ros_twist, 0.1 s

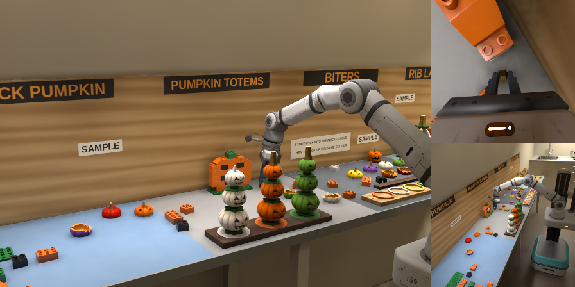R 127 -709 827, 18 -11 -98, -52 -85 0, 20. Base. Camera 1152 578 1334, -52 -82 -22, -84 54 1

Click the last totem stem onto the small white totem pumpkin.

twist: {linear: {x: 0.004, y: 0.009, z: 0.052}, angular: {x: 0.00, y: 0.00, z: 0.00}}
gripper: {position: 0.016}
cmd_vel: {linear: {x: 0.000, y: 0.000}, angular: {z: 0.00}}
